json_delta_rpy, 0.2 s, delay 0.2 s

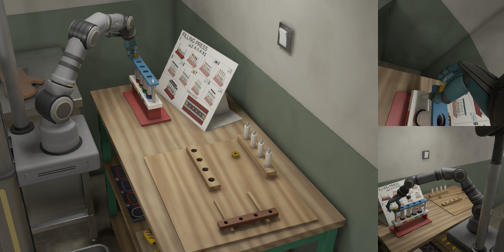R 448 420 197, 0 -2 -100, 53 85 -2, 39, tips 13 13 104, 18 65 105, 4 65 105. Base. Camera -38 -1507 1085, 31 78 -54, 93 -37 0

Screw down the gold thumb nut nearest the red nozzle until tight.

{"arm": {"position": {"x": 3.4, "y": -1.1, "z": 0.5}, "rotation": {"roll": 0.5, "pitch": -0.1, "yaw": 4.6}, "grip": 0.50}}
